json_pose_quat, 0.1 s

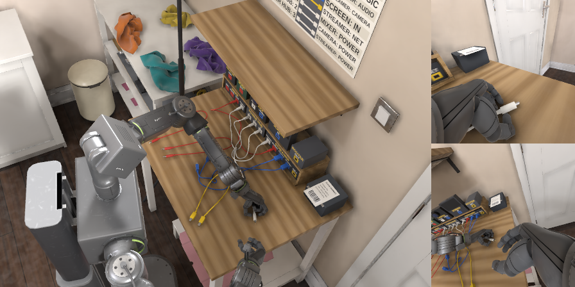R 428 -125 192, -21 86 -47, 91 0 -41, 23, tips 12 22 105, 20 57 105, 5 57 106, -8 34 56, -18 33 50. L 535 50 -2, -8 -49 -87, -99 17 0, 12, tips 15 -22 90, 15 -56 91, 5 -37 62, -8 -33 55, -18 -33 50. Base. Camera 160 -640 1395, 17 60 -78, 97 -23 4
{"right": {"position": [0.428, -0.125, 0.192], "rotation": [0.470, -0.672, -0.530, -0.214], "gripper": 0.023, "thumb": [0.012, 0.022, 0.105], "index": [0.020, 0.057, 0.105], "middle": [0.005, 0.057, 0.106], "ring": [-0.008, 0.034, 0.056], "little": [-0.018, 0.033, 0.050]}, "left": {"position": [0.535, 0.050, -0.002], "rotation": [0.196, 0.623, -0.739, 0.167], "gripper": 0.012, "thumb": [0.015, -0.022, 0.090], "index": [0.015, -0.056, 0.091], "middle": [0.005, -0.037, 0.062], "ring": [-0.008, -0.033, 0.055], "little": [-0.018, -0.033, 0.050]}, "base": [0.000, 0.000, 0.000]}

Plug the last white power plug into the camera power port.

{"right": {"position": [0.429, -0.125, 0.192], "index": [0.020, 0.056, 0.105], "ring": [-0.008, 0.034, 0.055]}, "left": {"position": [0.535, 0.050, -0.004], "thumb": [0.014, -0.022, 0.090], "index": [0.014, -0.057, 0.092], "middle": [0.005, -0.036, 0.061]}}
